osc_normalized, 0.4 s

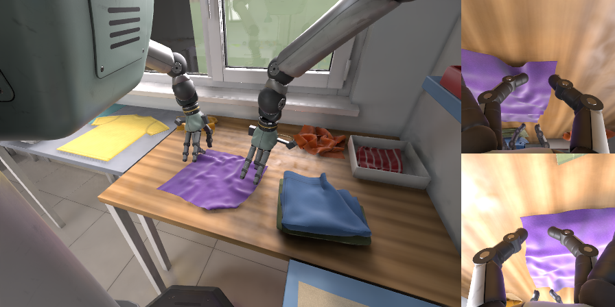R 419 -295 30, 6 8 -99, -90 44 -2, 28, tips 0 -24 145, 23 103 129, 0 21 146, -23 102 129. L 519 -85 31, -9 -23 -97, 92 -40 1, 28, tips 0 24 145, 23 -102 129, 0 -22 146, -23 -103 129. Base. Camera -160 -244 482, 81 8 -58, 6 -100 -5

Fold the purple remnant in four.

[-0.013, 0.005, -0.070, 0.000, 0.000, 0.000, 0.56, 0.000, 0.000, 0.000, 0.000, 0.000, 0.000, 0.000, 0.000, 0.000, 0.000, 0.000, 0.000, -0.006, 0.008, -0.073, 0.000, 0.000, 0.000, 0.56, 0.000, 0.000, 0.000, 0.000, 0.000, 0.000, 0.000, 0.000, 0.000, 0.000, 0.000, 0.000, 0.000, 0.000, 0.000]
